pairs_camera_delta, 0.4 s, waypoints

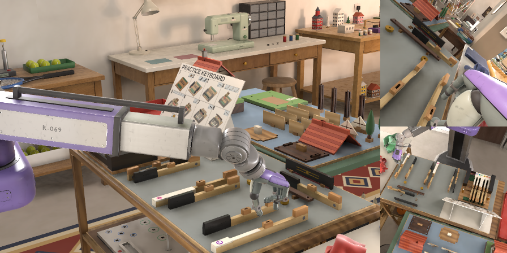R 197 208 1354, 4 95 32, 85 -20 49, 19, tips 15 22 122, 15 74 123, 7 36 86, -9 31 78, -18 32 70. Base. Camera 714, -4 -95 -31

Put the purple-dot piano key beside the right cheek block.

position x=+1 y=+35 z=+12 grip=-1 thumb thumb_x=+0 thumb_y=+1 thumb_z=-1 index index_x=+0 index_y=-1 index_z=+0 middle middle_x=+0 middle_y=+0 middle_z=-1 ring ring_x=+1 ring_y=+0 ring_z=-1 little little_x=+0 little_y=+0 little_z=+0 | base forward=+0 left=+0 turn_left=+0.0
